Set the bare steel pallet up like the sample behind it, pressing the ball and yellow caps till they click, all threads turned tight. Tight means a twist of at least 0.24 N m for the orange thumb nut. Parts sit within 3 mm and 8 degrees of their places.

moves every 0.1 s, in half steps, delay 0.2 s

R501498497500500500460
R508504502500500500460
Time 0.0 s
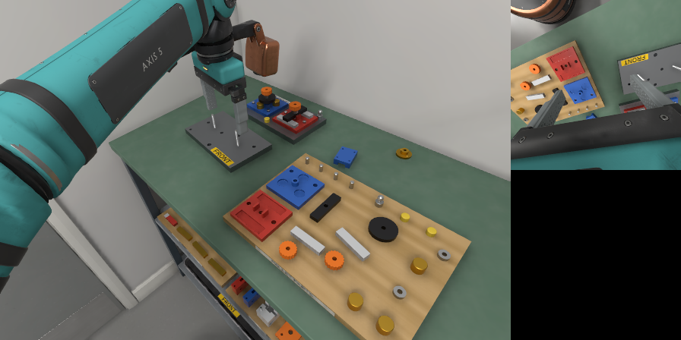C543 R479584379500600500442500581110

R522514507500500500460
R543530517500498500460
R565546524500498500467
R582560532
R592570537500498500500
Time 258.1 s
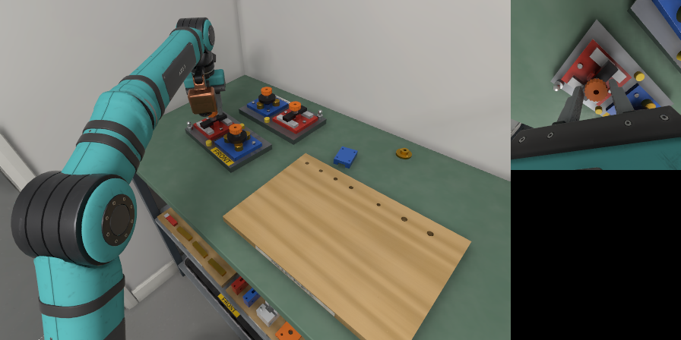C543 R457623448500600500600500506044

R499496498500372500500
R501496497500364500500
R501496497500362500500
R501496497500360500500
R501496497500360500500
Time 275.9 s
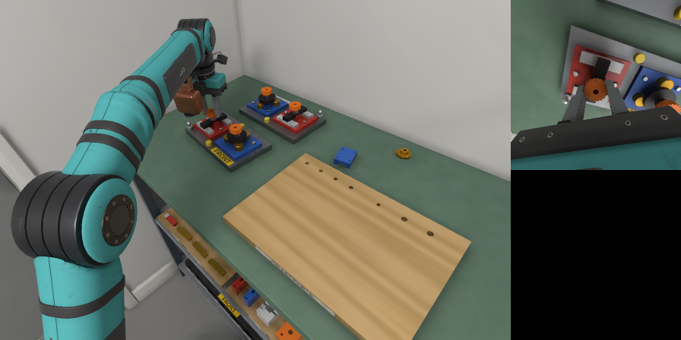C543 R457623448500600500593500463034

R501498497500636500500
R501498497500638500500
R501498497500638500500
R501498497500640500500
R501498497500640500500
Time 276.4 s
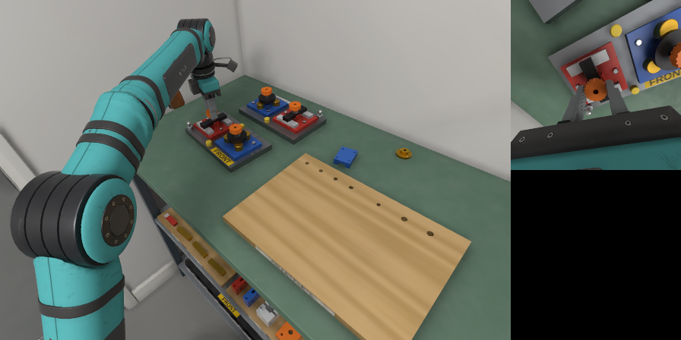C543 R457623448500600500525501403034

R501498497498640501500
R501498497498638501500
R501498497498638501500
R501498497500640500500
R499498496500640500500
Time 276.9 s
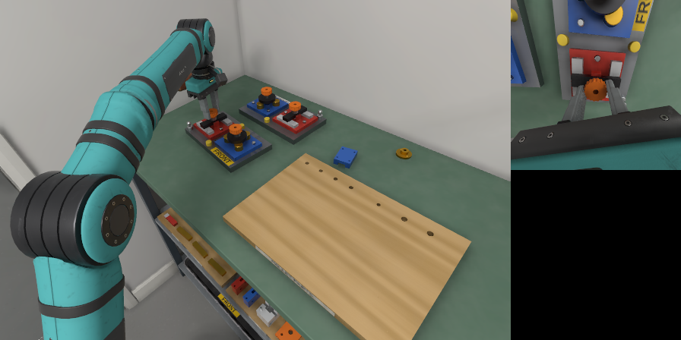C543 R457623448500600500437500423034

R499498496500640500500
R499498496500638500500
R499498496500638500500
R499498496500640500500
R499498496500640500500
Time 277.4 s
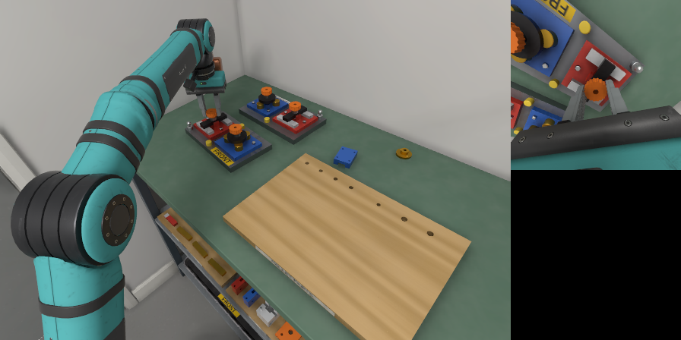C543 R457623448500600500403500526034

R499498496500640500500
R499498496500638500500
R499498496500638500500
R499498496500640500500
R499498496500640500500
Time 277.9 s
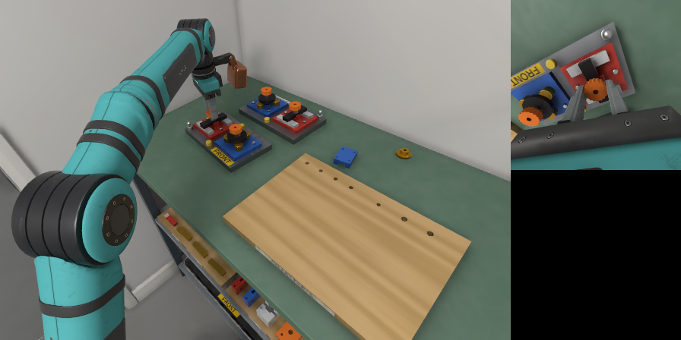C543 R457623448500600500464500593034

R501498497500640500500
R501498497500638500500
R501498497500638500500
R499498498500640500500
R499498498500632500510
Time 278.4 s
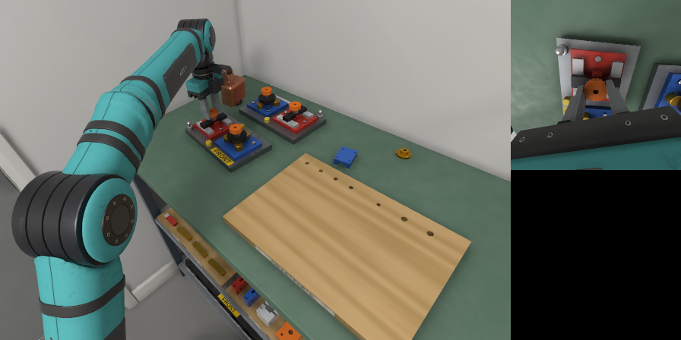C543 R457623448500600500570500571034

R499498498500594500500
hold
hold
hold
hold
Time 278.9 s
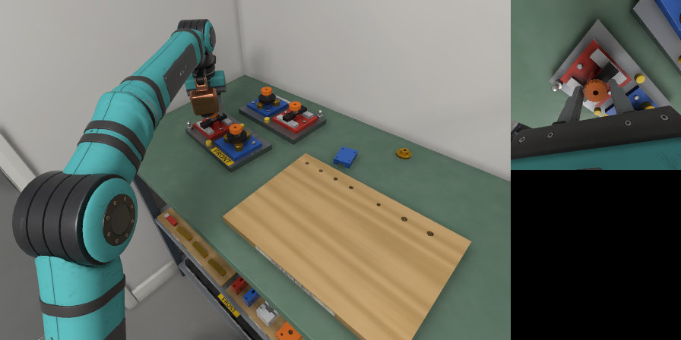C543 R457624448500600500600500506044

R499496496500454500500
R499496496500408500500
R501496497500372500500
R501496497500362500500
R499496498502360499500
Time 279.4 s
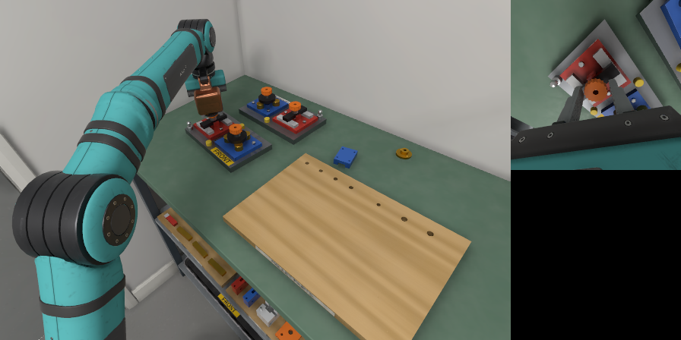C543 R457623448500600500593500537044

R498496497503362501500
R498496497501362502500
R501496497500362500500
R501498497500360500500
R501496497502360499500
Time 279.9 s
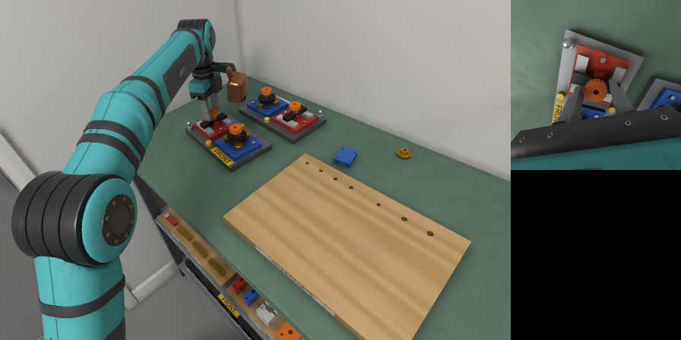C543 R457623448500600500515500599044

R499496496503360501500
R501496497503362501500
R501496497500362500500
R499496498500362500500
R498496497500362500500
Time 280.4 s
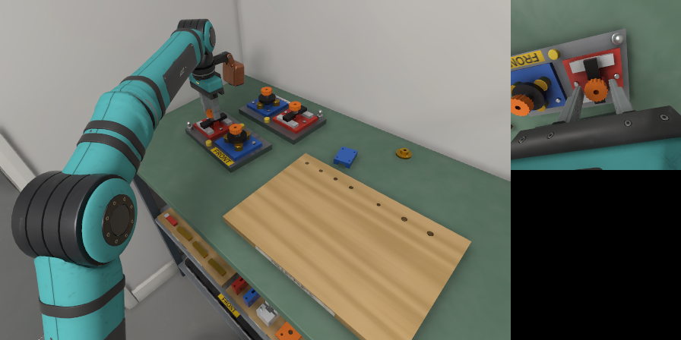C543 R457623448500600500429500570044

R498496497501362502500
R501496497501360502500
R501498497500360500500
R501498497500360500500
R501496497500362500500
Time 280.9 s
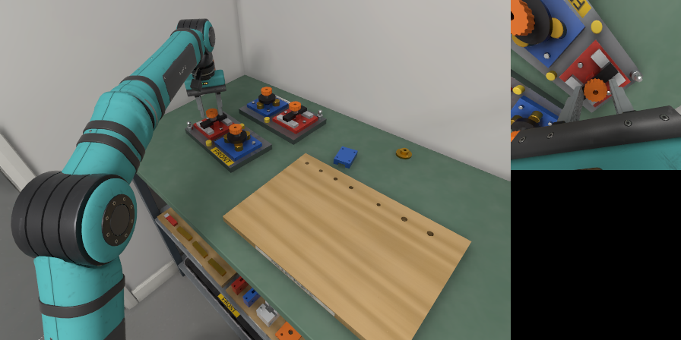C543 R457623448500600500407500464044

R501496497501362502500
R501496497500370500500
R499496498500408500500
R499496498500452500500
hold
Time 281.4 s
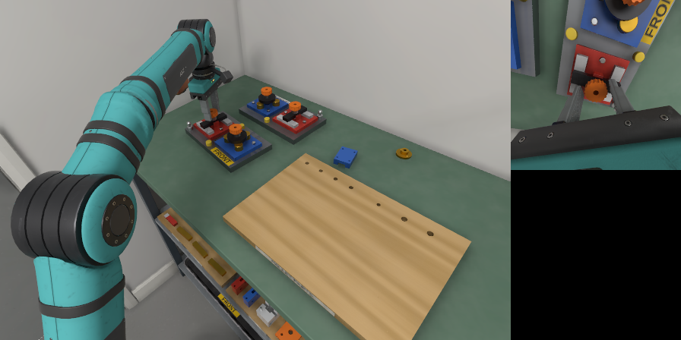C543 R457623448500600500473500404044

R499498496500496500460
R499496496500500500460
R498496497500500500460
R498496497500502500490
R498496497500508500490
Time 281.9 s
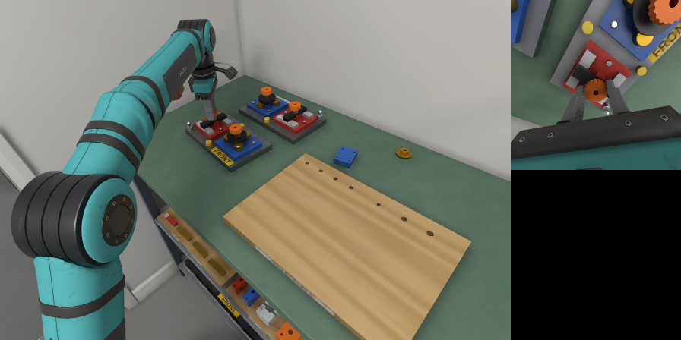C543 R457624448500600500495500400034

R499496496500546500490
R499496496500590500500
R501496497500622500500
R501496497500634500500
R499496498500636500500
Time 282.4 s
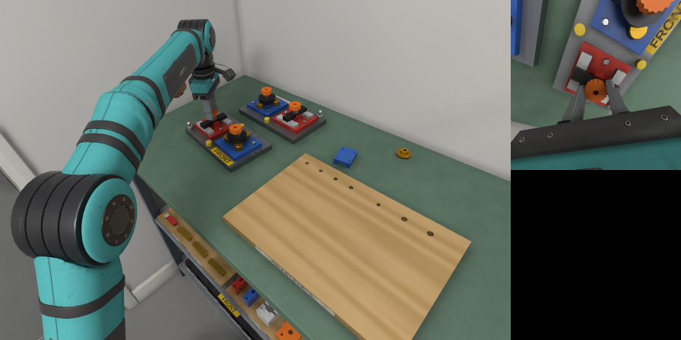C543 R457624448500600500463500407034

R499496498500636500500
R499496498500636500500
R499496498500636500500
R499496498500636500500
R501496497500638500500
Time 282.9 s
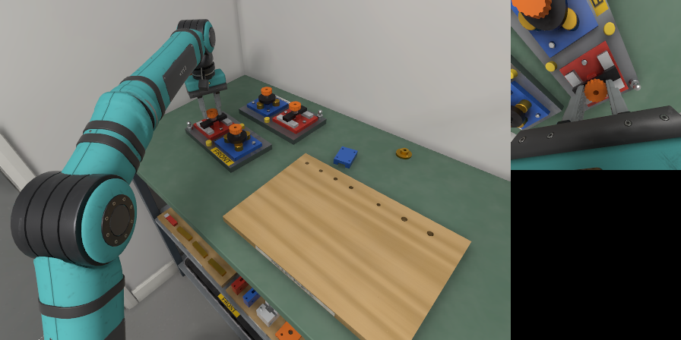C543 R457624448500600500404500473034

R501496497500638500500
R501496497500636500500
R501496497500636500500
R501496497500636500500
R501496497500638500500
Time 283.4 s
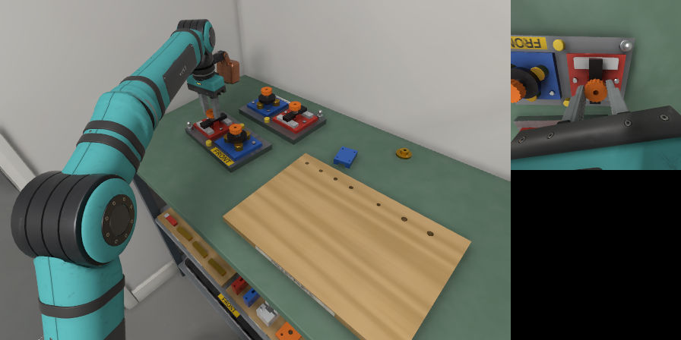C543 R457624448500600500427500568034

R501496497500638500500
R501496497500638500500
R501496497500630500500
R501496497500592500500
hold
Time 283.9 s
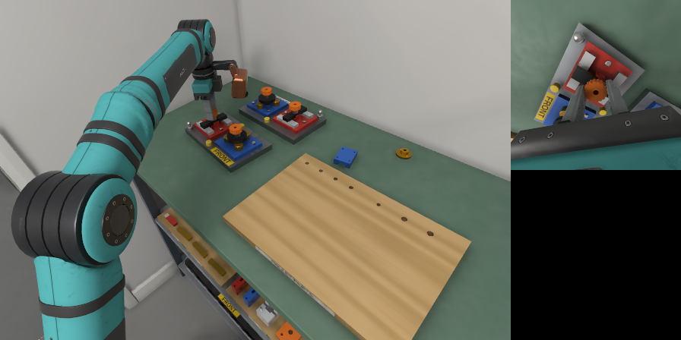C543 R457624448500600500520500598034

hold
hold
hold
R501496497500504500510
R501496497500504500509
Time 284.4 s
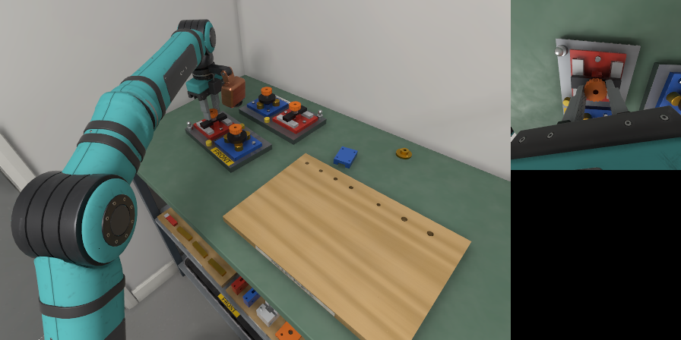C543 R457624448500600500556500583034

hold
hold
hold
hold
R498480497
R498458497
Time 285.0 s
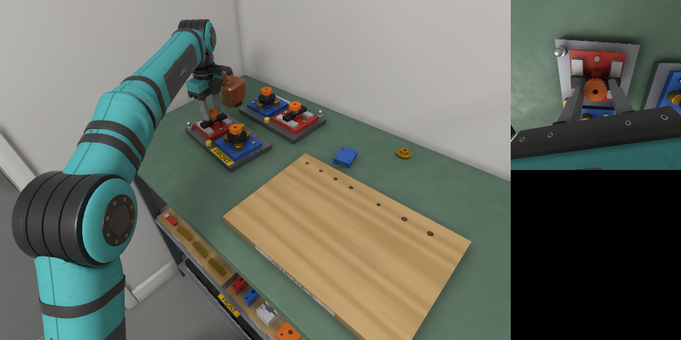C543 R457624448500600500557500582043

R498430497
R501408497
R501396497
R501394497
R501408497
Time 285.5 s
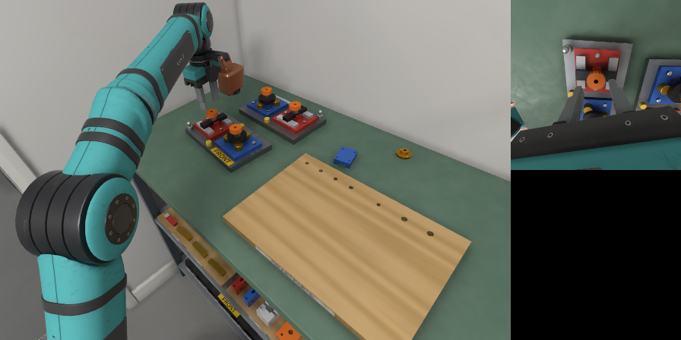C543 R457610448500600500557500582043

R499430498
R498458497
hold
R499492496
hold
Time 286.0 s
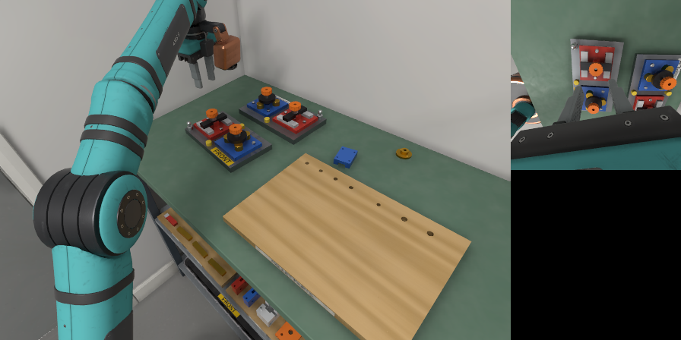C543 R457596448500600500557500582043

hold
hold
hold
hold
hold
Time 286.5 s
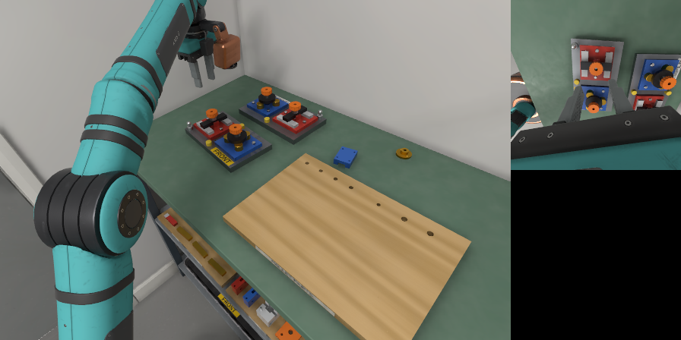C543 R457596448500600500557500582043

hold
hold
hold
hold
hold
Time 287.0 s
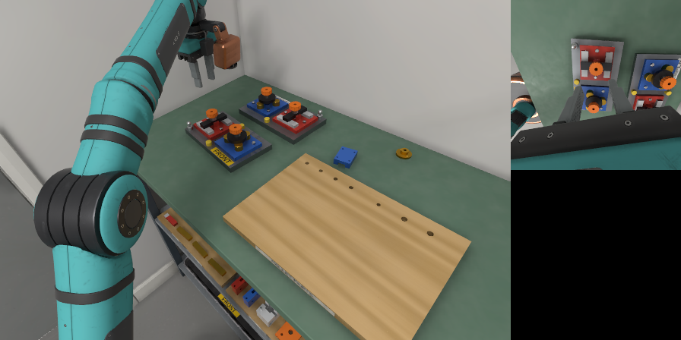C543 R457596448500600500557500582043

done
